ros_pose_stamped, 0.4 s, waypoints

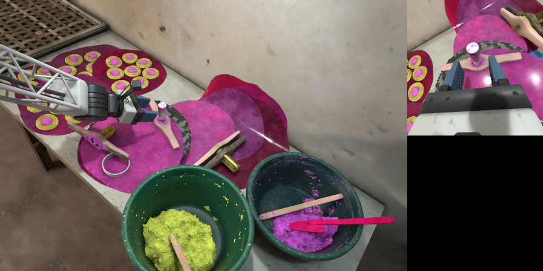R 881 76 131, 81 -35 -47, -40 -91 -2, 52. Camera 415 -435 857, 54 34 -77, 63 -77 10
pose: {position: {x: 0.8812, y: 0.0758, z: 0.1314}, orientation: {x: 0.838, y: -0.181, z: 0.504, w: 0.099}}
gripper: {position: 0.0517}

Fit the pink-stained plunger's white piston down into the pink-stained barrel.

pose: {position: {x: 0.9209, y: 0.0589, z: 0.0979}, orientation: {x: 0.839, y: -0.179, z: 0.503, w: 0.104}}
